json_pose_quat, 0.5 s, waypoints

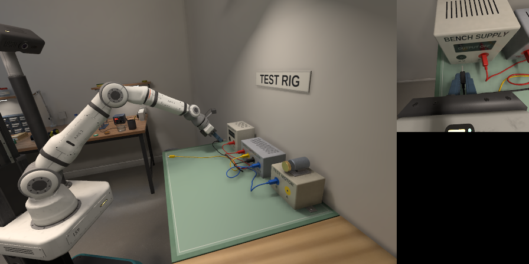R 677 486 57, 59 24 -77, 39 -92 0, 11. Camera 760 -465 442, -19 92 -33, 98 17 -9
{"arm": {"position": [0.677, 0.486, 0.057], "rotation": [0.065, -0.923, -0.186, -0.331], "gripper": 0.011}}

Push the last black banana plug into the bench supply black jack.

{"arm": {"position": [0.680, 0.486, 0.058], "rotation": [0.065, -0.923, -0.185, -0.331], "gripper": 0.000}}
